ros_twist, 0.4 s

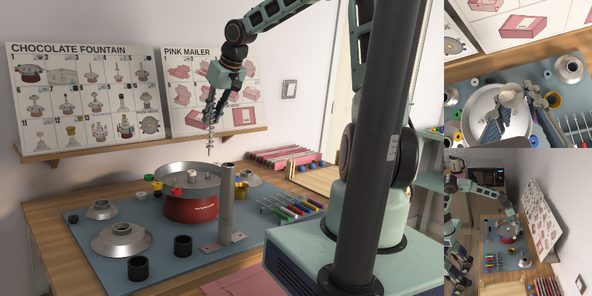R 617 48 1120, 43 7 -90, 18 -98 1, 24. Base. Camera -390 497 1358, 86 -42 -29, -42 -90 5

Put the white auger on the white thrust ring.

twist: {linear: {x: -0.148, y: 0.167, z: 0.048}, angular: {x: 0.01, y: -0.01, z: -0.01}}
gripper: {position: 0.000}
cmd_vel: {linear: {x: 0.000, y: 0.000}, angular: {z: 0.000}}
